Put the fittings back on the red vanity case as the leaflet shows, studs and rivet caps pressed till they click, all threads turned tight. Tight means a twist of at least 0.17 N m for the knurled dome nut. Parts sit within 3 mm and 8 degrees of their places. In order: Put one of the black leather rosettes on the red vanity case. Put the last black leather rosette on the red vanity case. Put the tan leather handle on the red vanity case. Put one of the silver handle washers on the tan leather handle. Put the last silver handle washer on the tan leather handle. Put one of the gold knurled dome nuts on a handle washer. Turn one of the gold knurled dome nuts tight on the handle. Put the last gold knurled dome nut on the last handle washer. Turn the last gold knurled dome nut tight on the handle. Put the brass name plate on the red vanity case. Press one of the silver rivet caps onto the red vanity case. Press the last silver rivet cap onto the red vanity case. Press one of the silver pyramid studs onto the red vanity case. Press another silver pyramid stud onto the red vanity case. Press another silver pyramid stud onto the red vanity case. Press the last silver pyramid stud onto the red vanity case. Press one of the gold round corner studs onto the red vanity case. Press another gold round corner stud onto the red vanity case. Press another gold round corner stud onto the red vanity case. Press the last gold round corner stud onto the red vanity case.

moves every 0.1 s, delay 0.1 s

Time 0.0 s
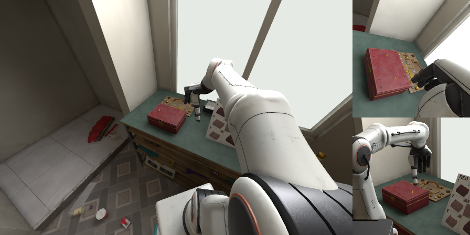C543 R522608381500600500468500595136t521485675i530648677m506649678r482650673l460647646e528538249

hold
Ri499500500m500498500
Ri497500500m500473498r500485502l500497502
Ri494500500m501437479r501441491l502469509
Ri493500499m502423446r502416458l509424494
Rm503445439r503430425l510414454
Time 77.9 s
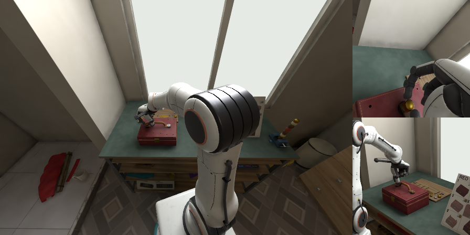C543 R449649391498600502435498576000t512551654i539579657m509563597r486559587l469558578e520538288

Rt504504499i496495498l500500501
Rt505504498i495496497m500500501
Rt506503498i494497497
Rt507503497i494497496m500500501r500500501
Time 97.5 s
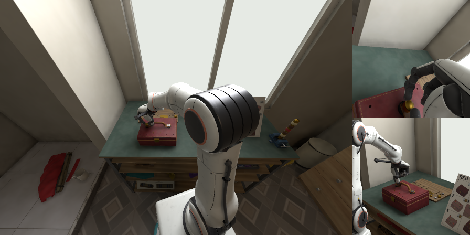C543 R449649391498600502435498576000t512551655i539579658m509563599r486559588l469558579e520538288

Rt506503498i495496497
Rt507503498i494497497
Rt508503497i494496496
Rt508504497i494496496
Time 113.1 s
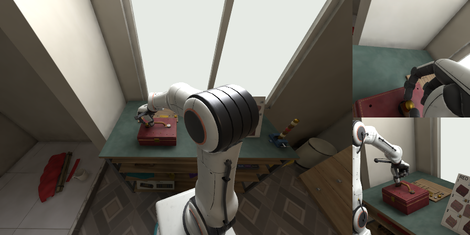C543 R449649391498600502435498576000t513550655i538580658m509563599r486559588l469558579e520538288

Rt506503498i493497497
Rt507503497i493496497
Rt507504497i494496496
Rt507504497i495495497
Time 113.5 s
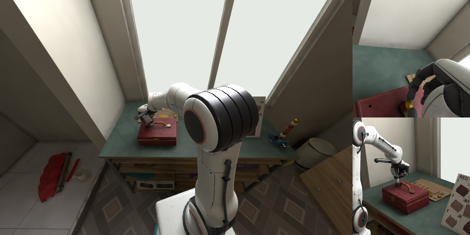C543 R449650391498600502435498576004t519547655i530583658m509563599r486559588l469558579e520538288

Rt506505497i496495497
Rt503499499i497500499
Rt502497499i499503499
Rt501495500i500505500
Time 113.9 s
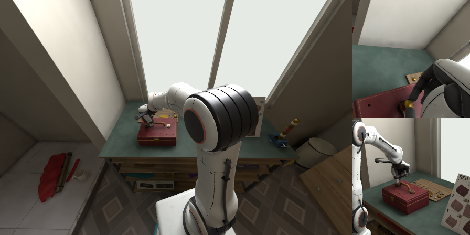C543 R450650391498600502435498576006t524546654i525584657m509563599r486559588l469558579e520539288

Rt498496500i502504500
Rt493499500i507501500
Rt488503500i512497500
Rt487506500i513494500
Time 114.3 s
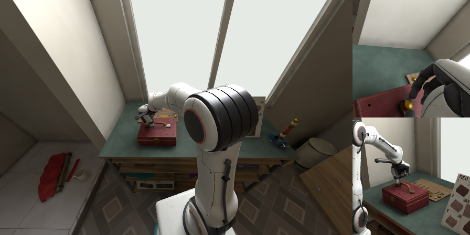C543 R450650391498600502435498576011t517543654i533587657m509563599r486559588l469558579e520539288

Rt491507500i508494500
Rt496507499i501493499
Rt500509498i496493498
Rt502509498i495493498
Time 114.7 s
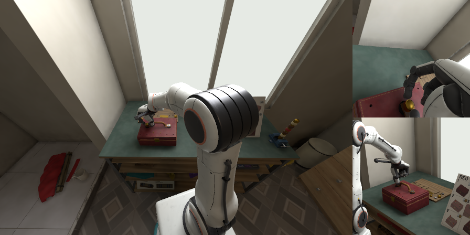C543 R449650391498600502435498576000t512550654i539579657m509563599r486559588l469558579e520538288

Rt503505499
Ri496495498
Rt505504498i495496497
Rt506503498i494497497
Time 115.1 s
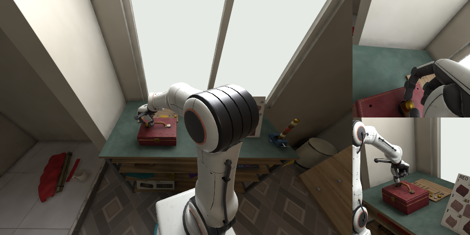C543 R449649391498600502435498576001t514550655i537580658m509563599r486559588l469558579e520538288

Rt507503498i493497497
Rt507504497i493496496
Rt507504497i494495496
Rt506504497i495495497
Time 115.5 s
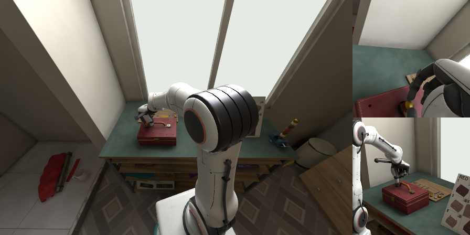C543 R449650391498600502435498576005t521547655i529584658m509563599r486559588l469558579e520539288

Rt505505497
Rt502499500i498501500
Rt501496500i500504500
Rt500495500i501505500
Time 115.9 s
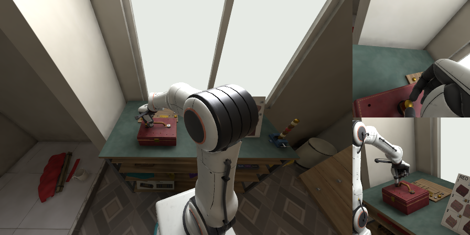C543 R450650391498600502435498576007t524546655i525585657m509563599r486559588l469558579e520539288

Rt495496500i505503500
Rt490501500i510499500
Rt486505500i513495500
Rt488507500i510494500
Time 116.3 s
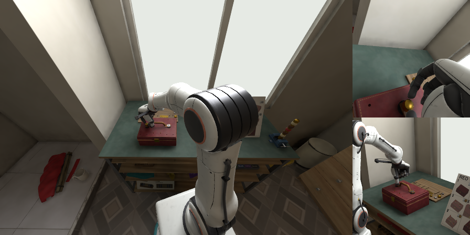C543 R450650391498600502435498576009t514544655i536586658m509563599r486559588l469558579e520539288

Rt494507499i504494499
Rt499508498i498493498
R502500502t502509498i495492498
Rt503507499
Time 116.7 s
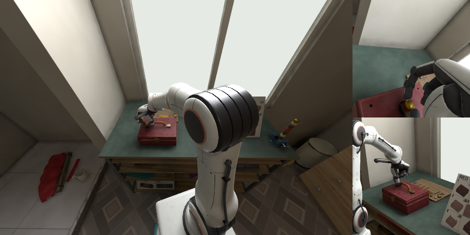C543 R449650391498600502435498576000t512550654i539579657m509563599r486559588l469558579e520538288

Rt503505499i496495498
Rt504504498i495496497
Rt505504498i494497497
Rt507503498i494497497
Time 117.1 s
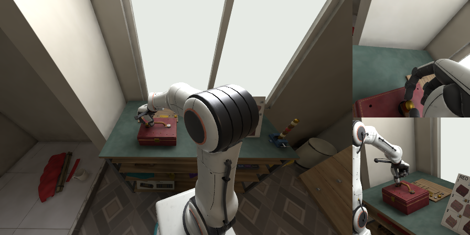C543 R449649391498600502435498576001t515549655i536581658m509563599r486559588l469558579e520538288

Rt507504498i494496497
Rt507504497i494496496
Rt507504497i495495496
Ri496495497
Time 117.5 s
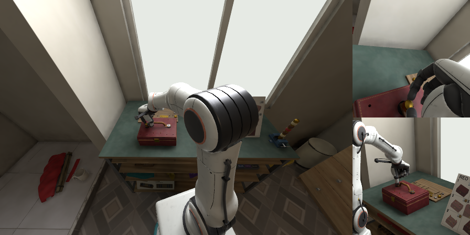C543 R450650391498600502435498576005t521547655i528584658m509563599r486559588l469558579e520539288

Rt503499500i497500500
Rt502497500i499503500
Rt501495500i500505500
Rt497496500i503504500
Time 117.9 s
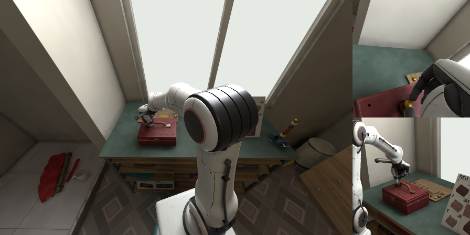C543 R450650391498600502435498576009t524544655i526586657m509563599r486559588l469558579e520539288

Rt491499500i508501500
Rt486504500i512496500
Rt487507500i512494500
Rt492507499i506493499
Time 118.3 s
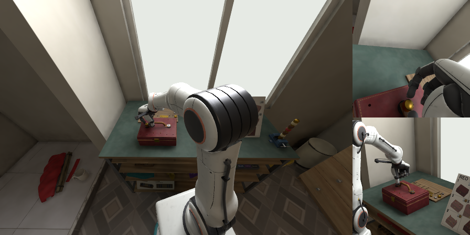C543 R449650391498600501435498576007t513545655i538584658m509563599r486559588l469558579e520539288

Rt497508499i500493499
Rt501509498i496493498
Rt502509498i495493498
Rt503505499i496495498
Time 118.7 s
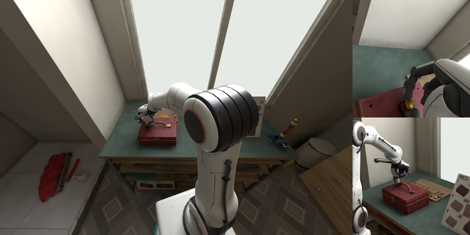C543 R449650391498600502435498576000t512551655i539579657m509563599r486559588l469558579e520538288

Ri496496497
R502501502t505504498i495496497
Rt506503497i494497497
Rt507503497i493496497
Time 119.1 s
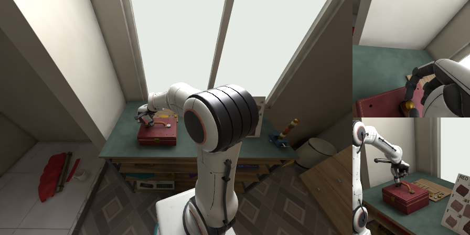C543 R449650391498600502435498576002t516549656i535581658m509563599r486559588l469558579e520539288

Rt507504497i494496497
Rt507504497i495496497
Rt507505497i496495497
hold
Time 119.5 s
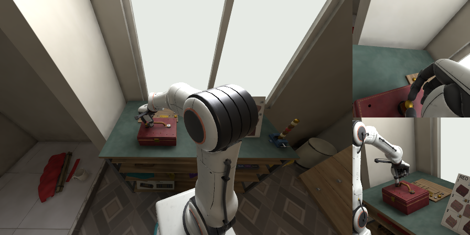C543 R449650391498600502435498576005t522546655i527583657m509563599r486559588l469558579e520539288

Rt502498499i498502499
Rt500496499i499505499
Ri501505500
Rt494498500i506502500
